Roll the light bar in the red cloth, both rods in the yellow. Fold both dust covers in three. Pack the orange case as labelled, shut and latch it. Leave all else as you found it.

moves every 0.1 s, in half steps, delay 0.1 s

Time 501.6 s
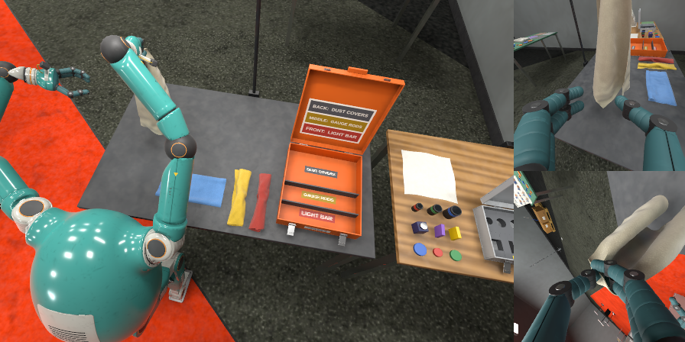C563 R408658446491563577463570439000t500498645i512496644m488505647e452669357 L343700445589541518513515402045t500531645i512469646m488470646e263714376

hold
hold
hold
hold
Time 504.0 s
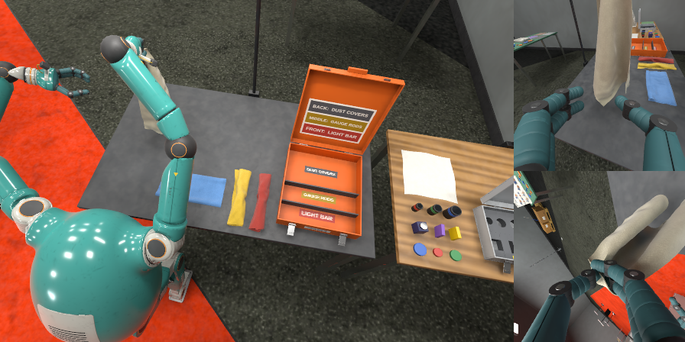C563 R408658446491563577463570439000t500498645i512496644m488505647e452669357 L343700445589541518513515402045t500531645i512469646m488470646e263714376

hold
hold
hold
hold
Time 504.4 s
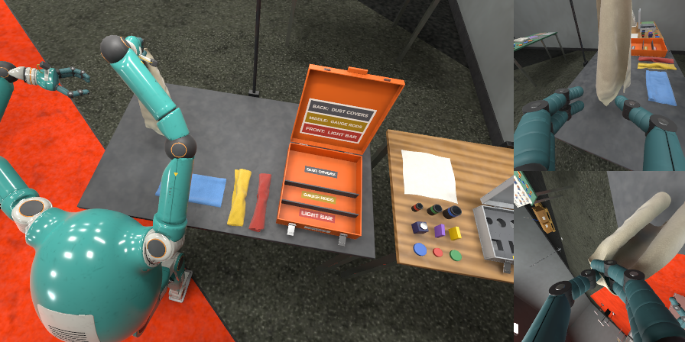C563 R408658446491563577463570439000t500498645i512496644m488505647e452669357 L343700445589541518513515402045t500531645i512469646m488470646e263714376

hold
hold
hold
hold
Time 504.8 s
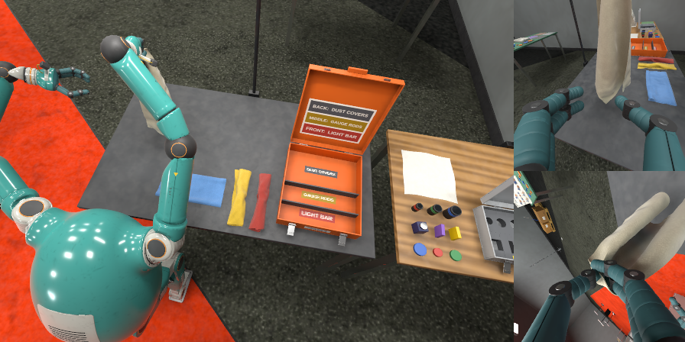C563 R408658446491563577463570439000t500498645i512496644m488505647e452669357 L343700445589541518513515402045t500531645i512469646m488470646e263714376

hold
hold
hold
hold
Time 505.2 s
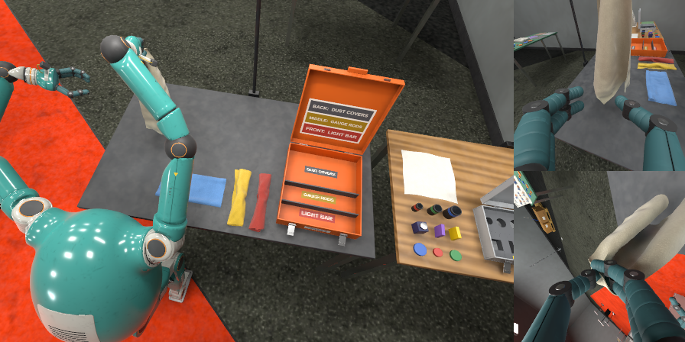C563 R408658446491563577463570439000t500498645i512496644m488505647e452669357 L343700445589541518513515402045t500531645i512469646m488470646e263714376

hold
hold
hold
hold
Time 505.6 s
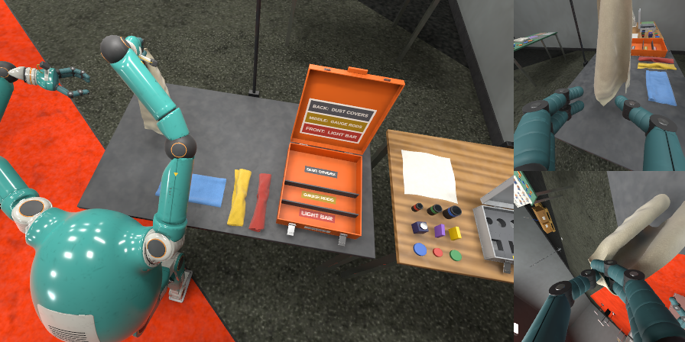C563 R408658446491563577463570439000t500498645i512496644m488505647e452669357 L343700445589541518513515402045t500531645i512469646m488470646e263714376

hold
hold
hold
hold
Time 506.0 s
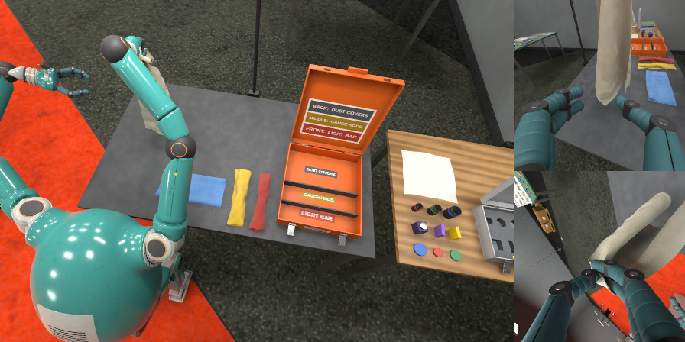C563 R408658446491563577463570439000t500498645i512496644m488505647e452669357 L343700445589541518513515402045t500531645i512469646m488470646e263714376

hold
hold
hold
hold
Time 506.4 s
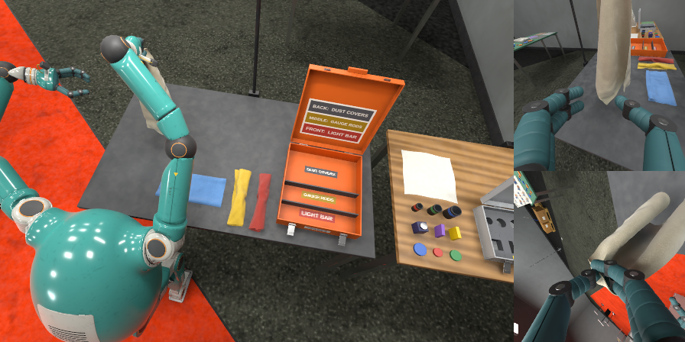C563 R408658446491563577463570439000t500498645i512496644m488505647e452669357 L343700445589541518513515402045t500531645i512469646m488470646e263714376

hold
hold
hold
hold
